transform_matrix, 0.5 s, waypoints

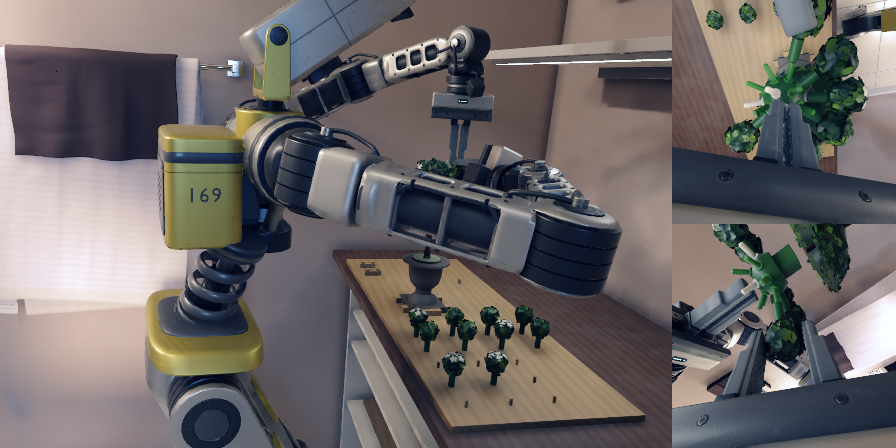R 388 2 1099, -7 100 -7, -35 -9 -93, 34. L 427 75 1122, 0 0 -100, -86 52 0, 4. Base. Camera -163 -886 1255, 33 91 -25, 94 -33 6
right matrix: 0.934 -0.350 -0.070 0.388 0.041 -0.088 0.995 0.002 -0.355 -0.932 -0.067 1.099; gripper: 0.034
left matrix: -0.517 -0.856 0.003 0.427 -0.856 0.517 -0.002 0.075 0.000 -0.003 -1.000 1.122; gripper: 0.004
base: 0.000 0.000 0.000

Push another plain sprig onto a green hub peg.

right matrix: 0.934 -0.350 -0.069 0.390 0.041 -0.087 0.995 0.006 -0.355 -0.933 -0.067 1.098; gripper: 0.032
left matrix: -0.517 -0.856 0.003 0.427 -0.856 0.517 -0.002 0.075 0.000 -0.003 -1.000 1.123; gripper: 0.000
base: 0.000 0.000 -0.001
